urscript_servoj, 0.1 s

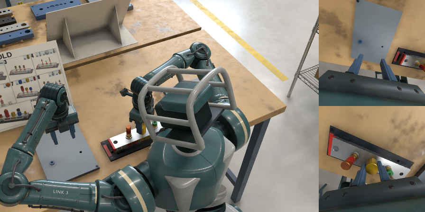R joints 106 24 -84 121 -71 93 -107, 302 -38 68, 0 0 -100, 43 -90 0, 32. L joints 123 57 -94 112 115 -104 47, 378 242 145, 1 0 -100, -19 -98 0, 50. Torso joints 256. Base. Camera -429 535 1138, 52 -47 -72, -64 -76 3
servoj([1.8499, 0.4192, -1.4598, 2.1186, -1.2329, 1.6244, -1.8589]) # right
rq_move(181) # right
servoj([2.1425, 0.9897, -1.6474, 1.9552, 2.0154, -1.8156, 0.8136]) # left
rq_move(138) # left
set_torso([0.256])
set_base([0.000, 0.000, 0.0000])

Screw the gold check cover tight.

servoj([1.9115, 0.4250, -1.5169, 2.1187, -1.2025, 1.5705, -1.3908]) # right
rq_move(255) # right
servoj([2.1437, 0.9889, -1.6467, 1.9535, 2.0166, -1.8172, 0.8132]) # left
